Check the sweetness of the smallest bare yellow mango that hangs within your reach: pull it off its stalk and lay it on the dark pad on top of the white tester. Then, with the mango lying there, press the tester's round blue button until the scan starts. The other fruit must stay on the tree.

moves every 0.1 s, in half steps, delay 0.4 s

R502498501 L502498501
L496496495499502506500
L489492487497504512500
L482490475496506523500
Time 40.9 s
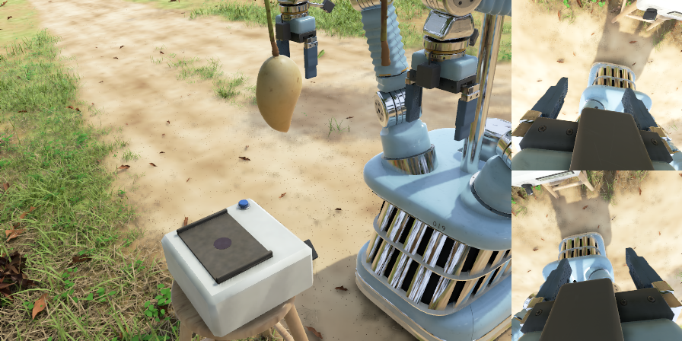C531 R514593520500600500446500584094e570558573 L569596435500600500446500584094e643560456

L474488469495506532500
L470486464495508536500
L467484462494510538500
L468482460494510538500
L470482461494508538500
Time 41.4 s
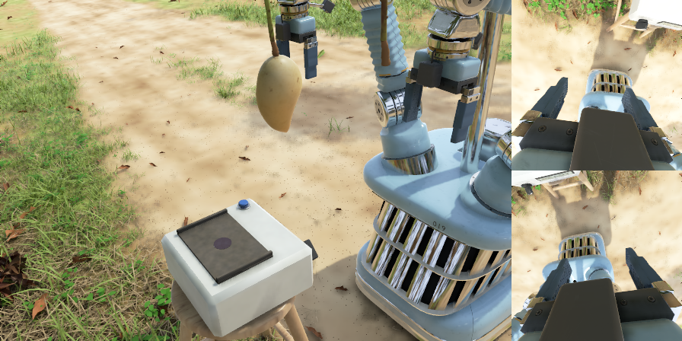C531 R514593520500600500446500584094e570558573 L566595432489599499448496586094e645560456

L469482463494508538500
L468480464494510538500
L469480463494510538500
L469478463494510541500
L469480463495508539500
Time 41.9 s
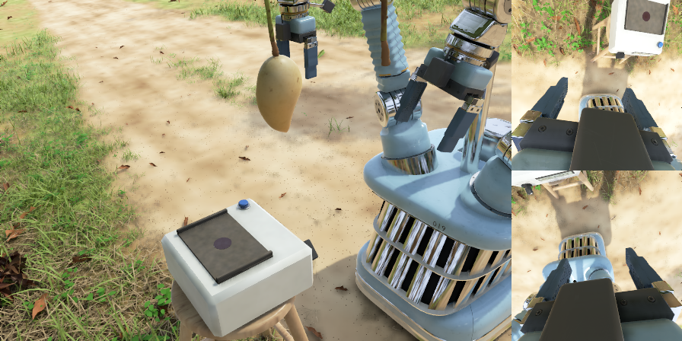C531 R514593520500600500446500584094e570558573 L558591422458591496459484590094e652560457

L469478466494508538500
L468478467494508538500
L468476467494510538500
L468476467494510538500
L469476466494508538500
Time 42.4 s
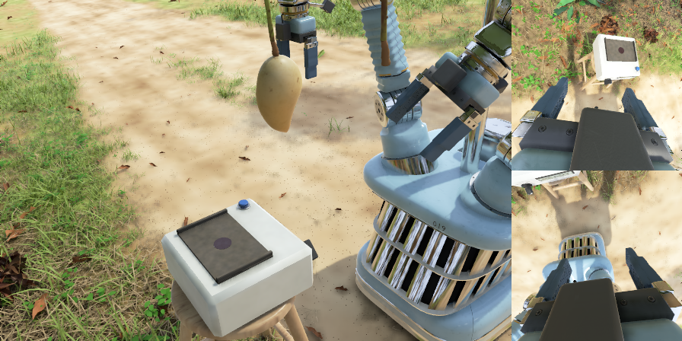C531 R514593520500600500446500584094e570558573 L549587412430571498473476593094e656561457

L470474468494508538500
L470474468494510538500
L470472468494510538500
L469472470494508541500
L468470472494508541500
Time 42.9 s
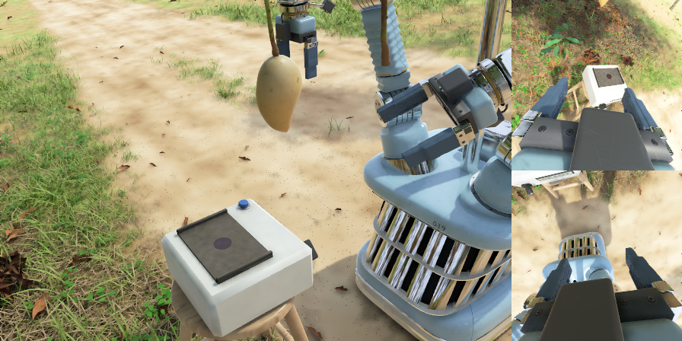C531 R514593520500600500446500584094e570558573 L541582404411545501489475596094e655561455

L470472473494508538500
L469470474494510538500
L468468476493510540500
L468468476493510540500
L468468479495510539500
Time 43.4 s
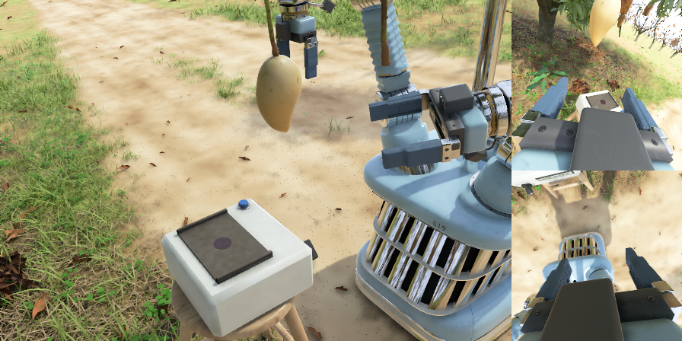C531 R514593520500600500446500584094e570558573 L533576396401513508505478597094e648563449

L469468482495510539500
L466466487495510539500
L465466489493510540500
L465466496494510538500
L468468499496508535500
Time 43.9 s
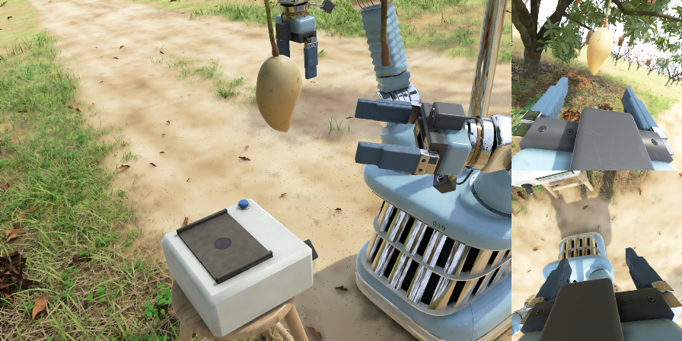C531 R514593520500600500446500584094e570558573 L524569389403481516519486597094e636569440

L466468506496506526500
L475476506498504515500
L489486507
hold
hold
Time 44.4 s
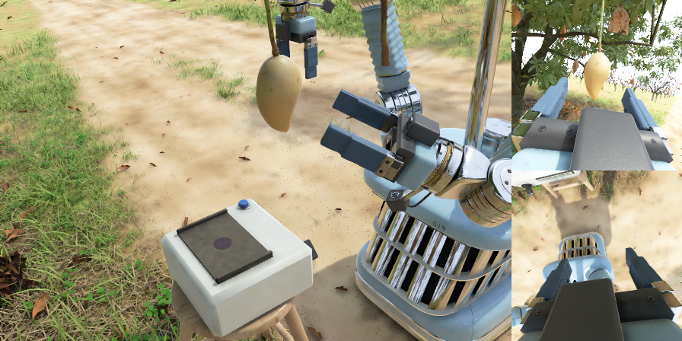C531 R514593520500600500446500584094e570558573 L516562386415453524528498596094e623579430

hold
hold
L501496503
L501494503
L501492505
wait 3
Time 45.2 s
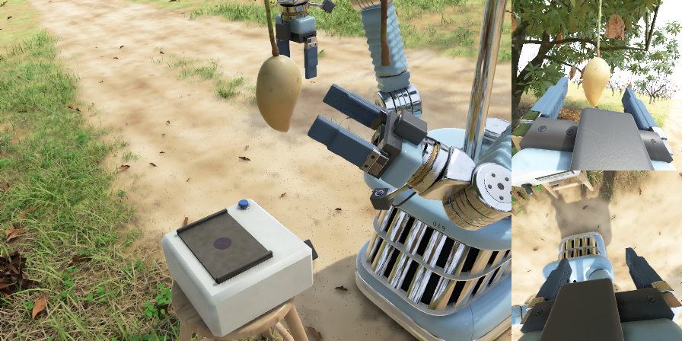C531 R514593520500600500446500584094e570558573 L513560387417450525529500596094e619582428

L475484506
L448472513500500500495
L430464519
L435462520500498500495
L448466518
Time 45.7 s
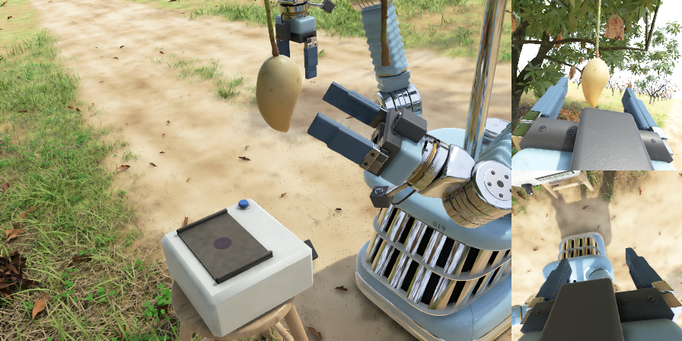C531 R514593520500600500446500584094e570558573 L513559387417450525529500596094e619582428

L462474513500498500495
L480484507
L493492503500500500495
hold
L503498502499500502495
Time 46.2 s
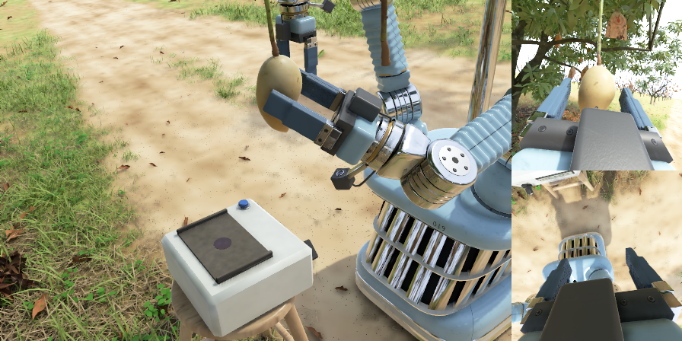C531 R514593520500600500446500584094e570558573 L499552391417450525529500596084e608588429

hold
L502496501500500500495
hold
L501496503500500500495
hold
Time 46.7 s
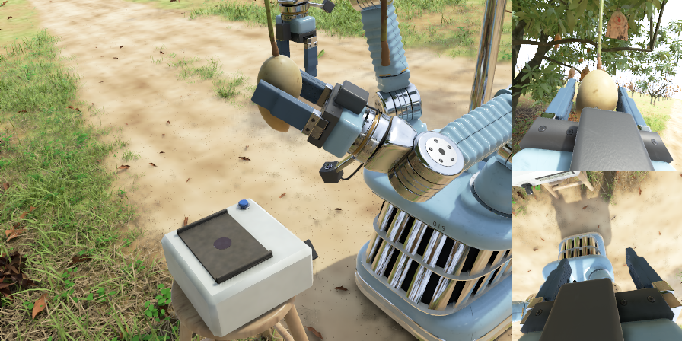C531 R514593520500600500446500584094e570558573 L496550392417450525529500596069e605590429

L501498503500500500495
hold
hold
L502498501500500500495
hold
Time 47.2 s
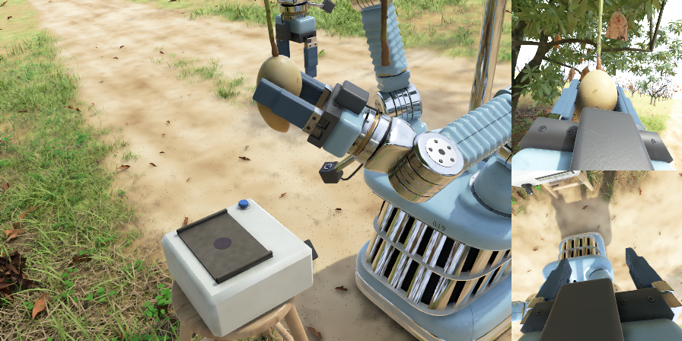C531 R514593520500600500446500584094e570558573 L496550392417450525529500596059e605590429

L502498501502500501505
hold
L502498501503502499505
L502498501501502498500
hold
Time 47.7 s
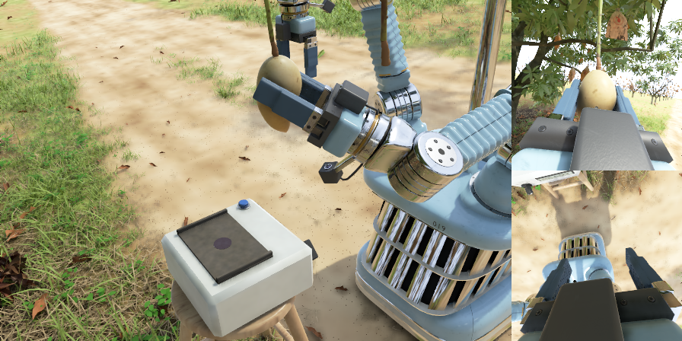C531 R514593520500600500446500584094e570558573 L496550392417450525529501596055e605590429

hold
L502506501503502499500
L502516501505504499500
L502530501
L503532502
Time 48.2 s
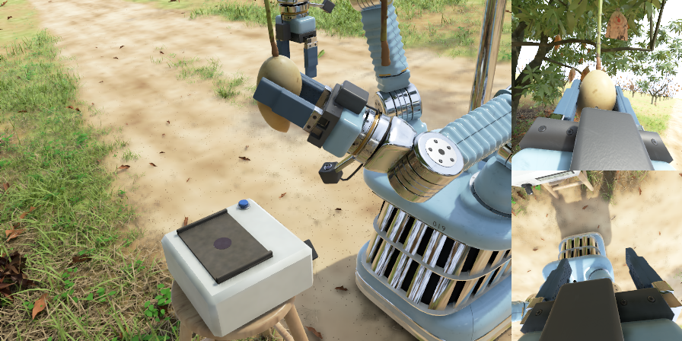C531 R514593520500600500446500584094e570558573 L496550392417450525528501596055e605590429

L505534503
L502538501
L501526503
hold
hold
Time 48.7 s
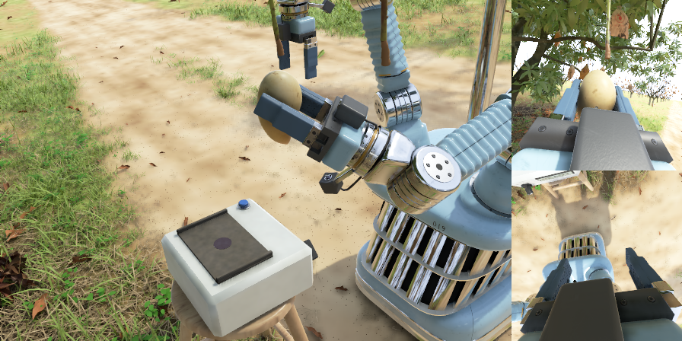C531 R514593520500600500446500584094e570558573 L496556392417450525530498595054e606590429

hold
L502496501
L497504505500498496500
L491522511500494488500
L481540521502488480500
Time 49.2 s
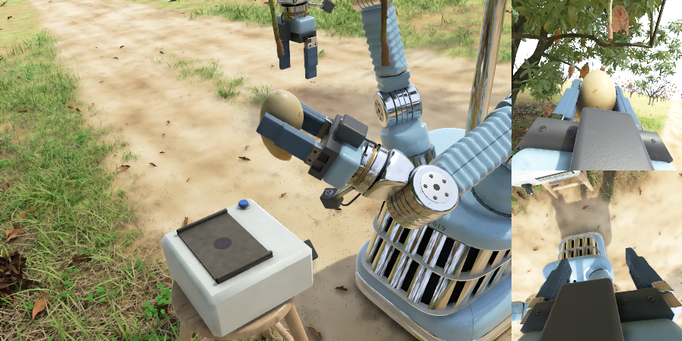C531 R514593520500600500446500584094e570558573 L496562392417450525530499595054e607590428

L471556529503484472500e516460533
L466564538504482465500
L464566541505482464500
L463566543505482464500
L463564543504482463500
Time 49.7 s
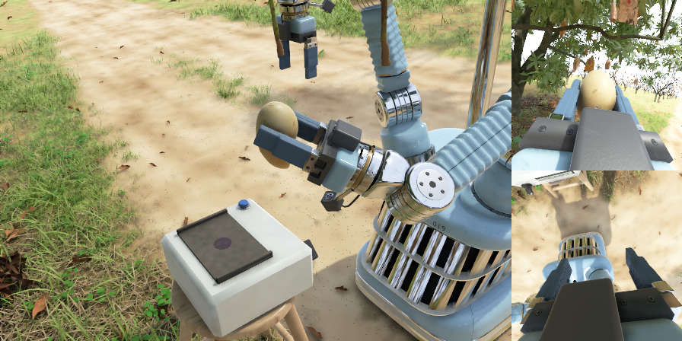C531 R514593520500600500446500584094e570558573 L493568395412458520524495597054e609586430

L465564544504480463500
L465562544505480464500
L464564546505480464500
L465564544505482464500
L466564545505482464500
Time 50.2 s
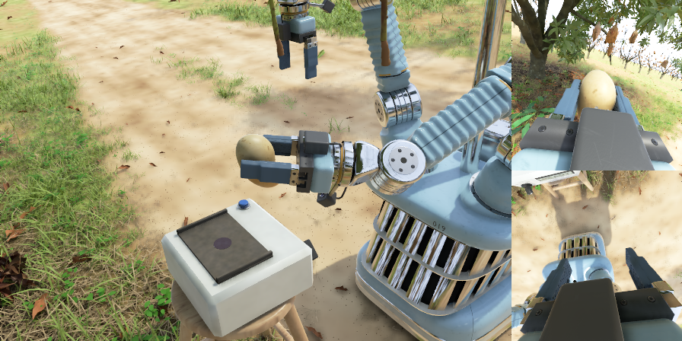C531 R514593520500600500446500584094e570558573 L484586405401488504505487599054e612577439

L468564546505482464500
L468562546504480465500
L468562542504480465500e464540474
L471564541505480464500
L475566539505480464500
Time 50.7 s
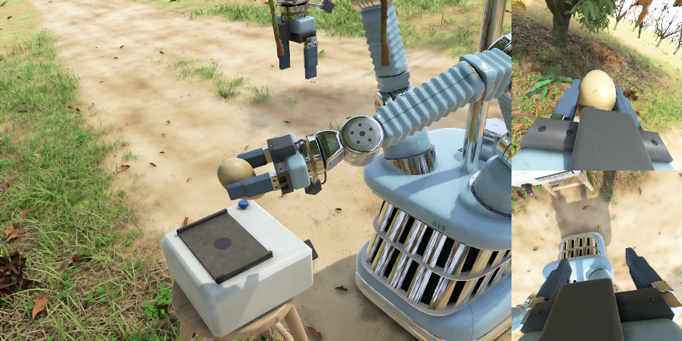C531 R514593520500600500446500584094e570558573 L475603416403520487484484597054e607574447

R502496501 L473568545505482464500
L476568541505482464500
L478572538505482464500
L481572535504480465500
L488570528504482470500
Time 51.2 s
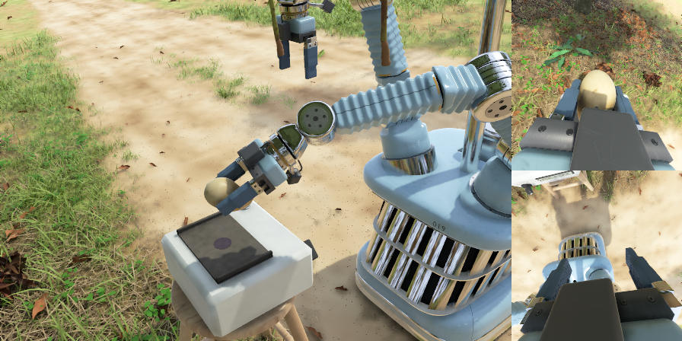C531 R514593520500600500446500584094e570558573 L467620427417549473463489592054e597582446

L493562519503488479500
L497544510501494487500
L500520504
hold
hold
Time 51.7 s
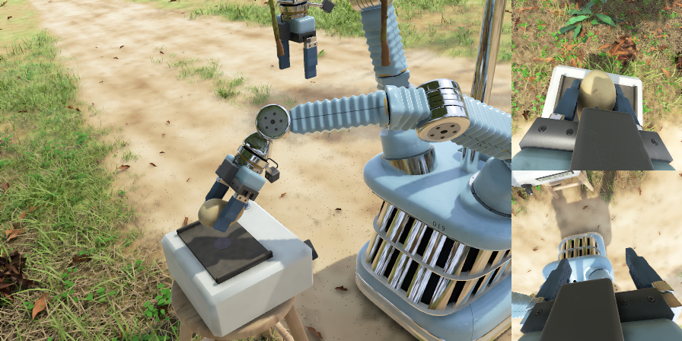C531 R514593520500600500446500584094e570558573 L462639435441572464447499585054e578596456

hold
hold
hold
L504494498
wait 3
L504516500
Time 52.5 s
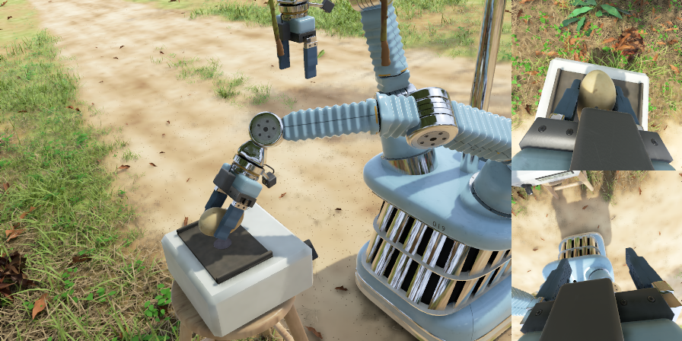C531 R514593520500600500446500584094e570558573 L461644436444574464446501584054e574601458

L505536499502498501500
L505542499
L505532499
L504522500
L503512499
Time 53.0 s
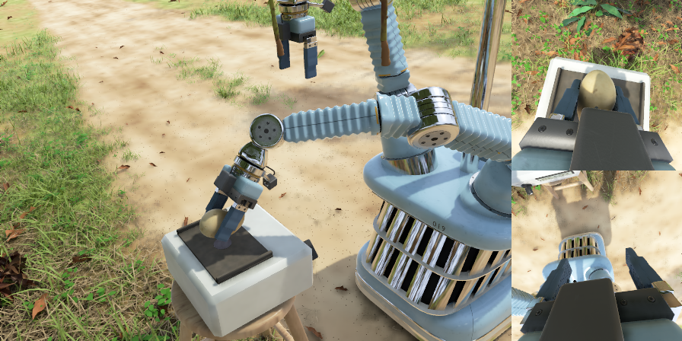C531 R514593520500600500446500584094e570558573 L462646436444574463446501584054e575601458

hold
L502498501500500500540
hold
L502494501
hold
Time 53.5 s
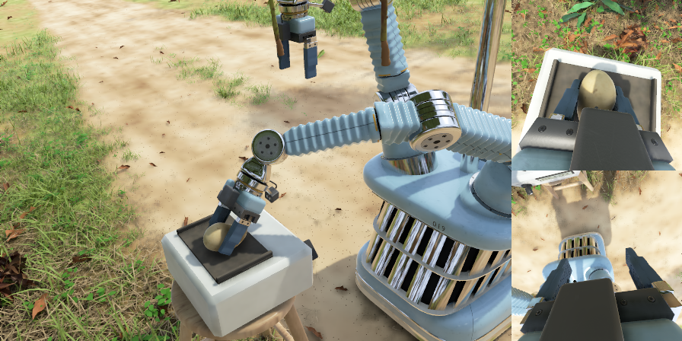C531 R514593520500600500446500584094e570558573 L462654436444575464445500584054e575602456

hold
hold
hold
hold
R487508483500500500460 L510478503
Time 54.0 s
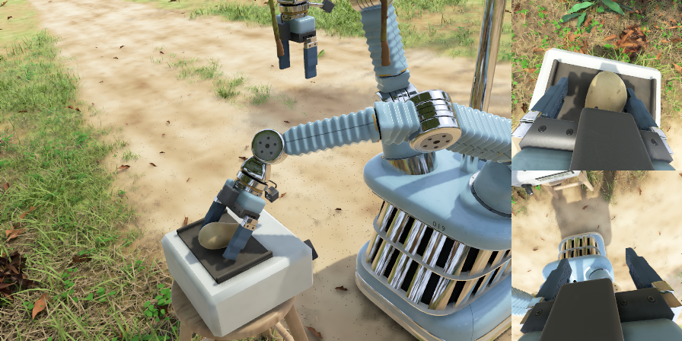C531 R514593520500600500446500584094e570558573 L462653436444575464445500584094e575602456

R470520464499500502460 L517456507
R453534442499500502460 L521436512
R443542431499500502460 L527430514e524458507
R437552426499500502460 L535422504
R437554426499500502460 L547422491
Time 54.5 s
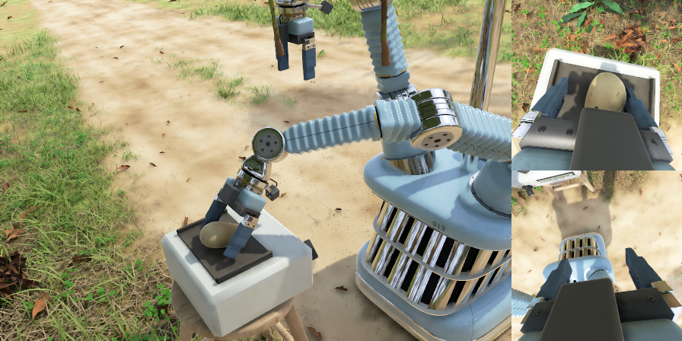C531 R512594518500600500446500584086e569558571 L463651436444574464445500584094e575601456

R437558426498500503465 L562430467500500500500
R437562426 L574438446
R442566429 L581448430
R445570432 L581456427
R447576436498500503500 L568468436
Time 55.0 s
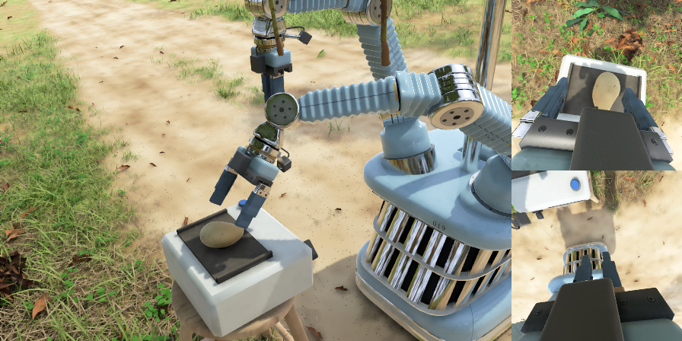C531 R497607501500600500446500584014e562563550 L472633436444574464445500584094e583590456

R450582443 L550478451
R457590451 L528488472
R466594459
R479586473496500502500
R489568487e499516483
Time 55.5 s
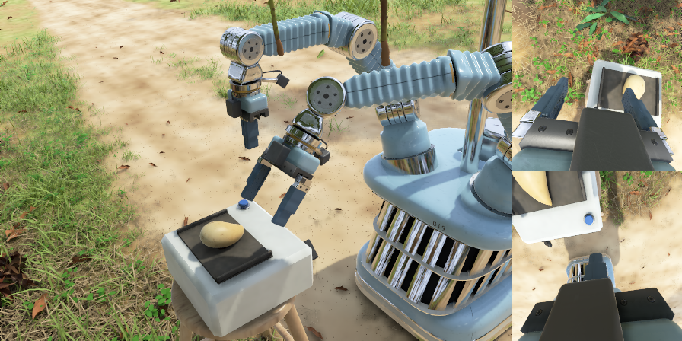C531 R482625484498600499446499584000e549576532 L489623420444574464446500584094e602578446

R498538496e504508489
Re501506494
L502496501
hold
hold
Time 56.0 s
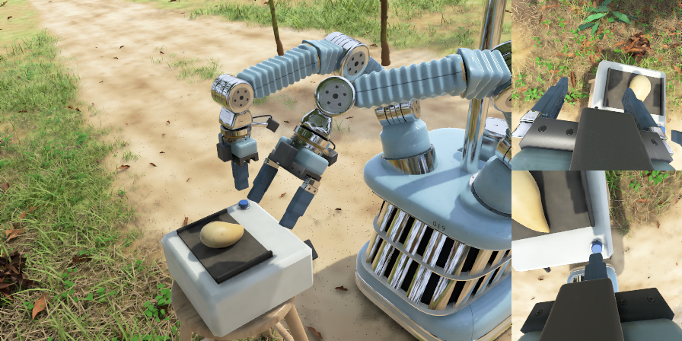C531 R475646477497600498446500584000e543586524 L492622417444574464445500584094e605577444

hold
hold
R503494502 L501498503
hold
R502494501 L501498503
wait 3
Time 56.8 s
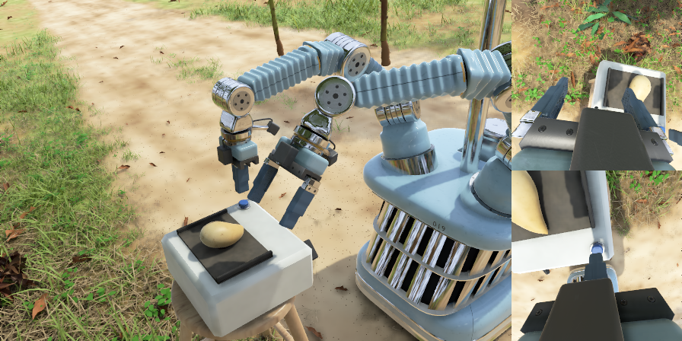C531 R475647477497600498446500584000e543586524 L492622417444574464445500584094e605577444

R502518501
R501538503502500501500
R499544502
R500534500
R502522501
R502514501
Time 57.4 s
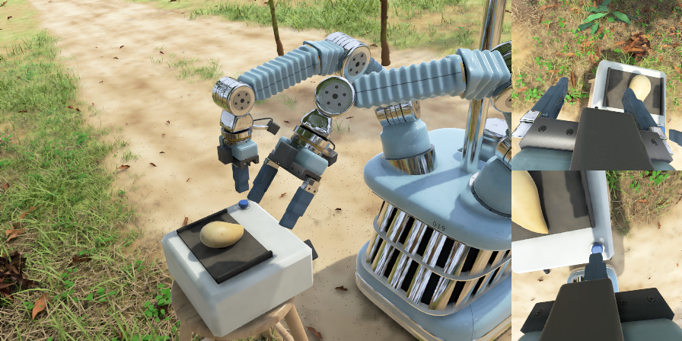C531 R475648477497600498446500584000e543586524 L492622418444574464445500584094e605577444

R502506501
R502504501
hold
hold
R503484502499500497500
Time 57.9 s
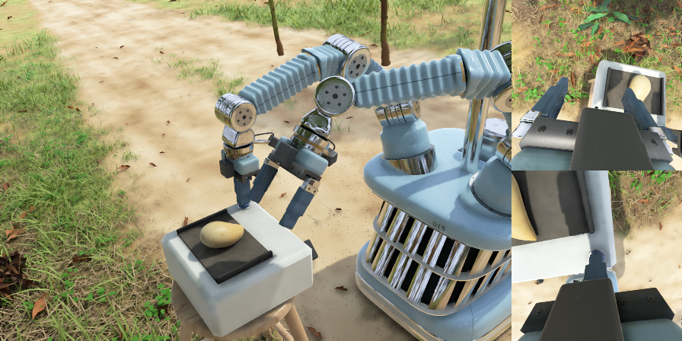C531 R475656477496600498446499584000e543587523 L492622418444574464445500584094e605577444

R505462503499498497540
R509436508498498499540
R516418512500500500540
R523414520500502500540
R530422527500500500540
R535438530500500500540
R533454527500500500538
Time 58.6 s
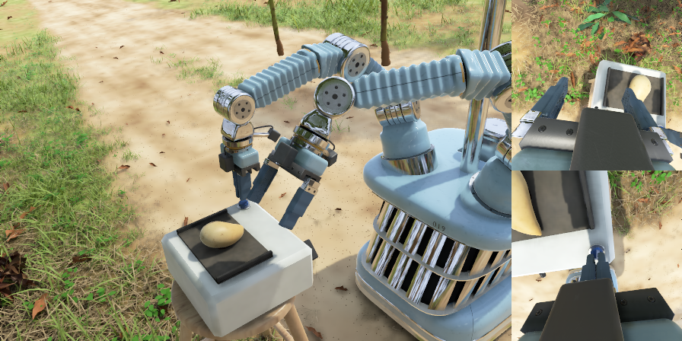C531 R476650477498600498445500583013e543586524 L492622418444574464445500584094e605577444

R520474517
hold
hold
hold
hold
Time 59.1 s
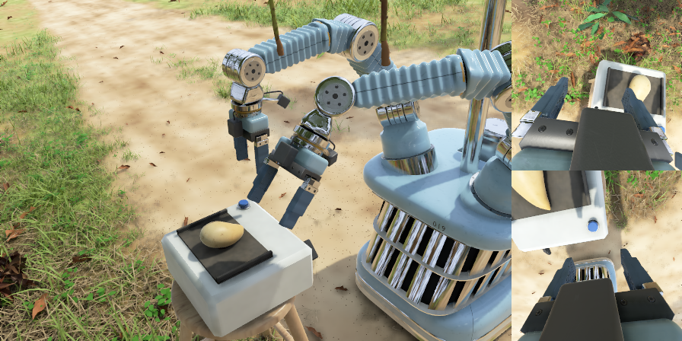C531 R483633483497600498445500584085e550576531 L492622418444574464445500584094e605577444

hold
hold
hold
hold
hold
hold
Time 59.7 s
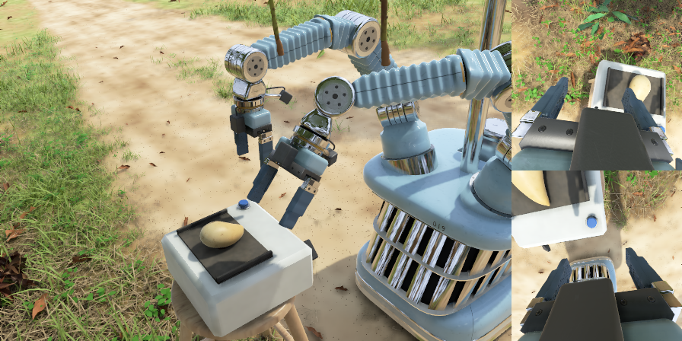C531 R484632484498600498445500584094e551575532 L492622418444574464445500584094e605577444

hold
hold
hold
hold
hold
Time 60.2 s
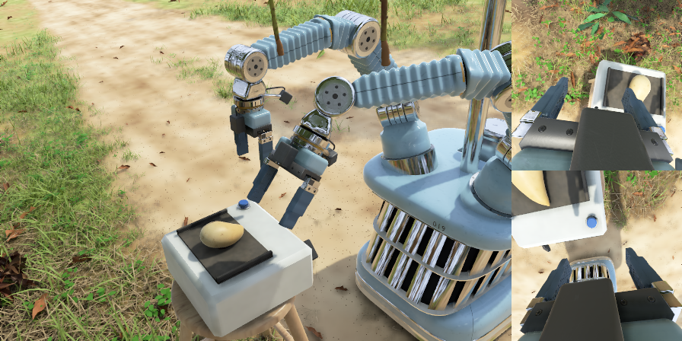C531 R484632484498600498445500584094e551575532 L492622418444574464445500584094e605577444

hold
hold
hold
hold
hold
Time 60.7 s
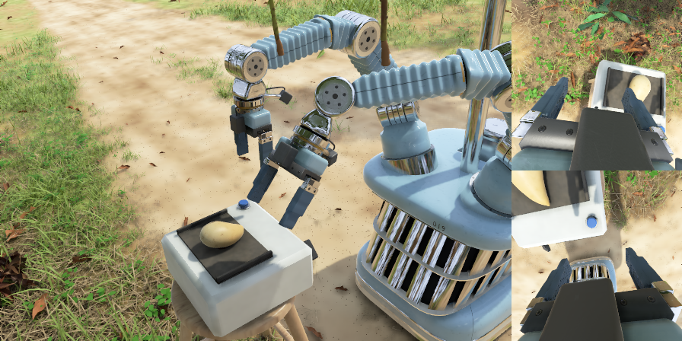C531 R484632484498600498445500584094e551575532 L492622418444574464445500584094e605577444

done
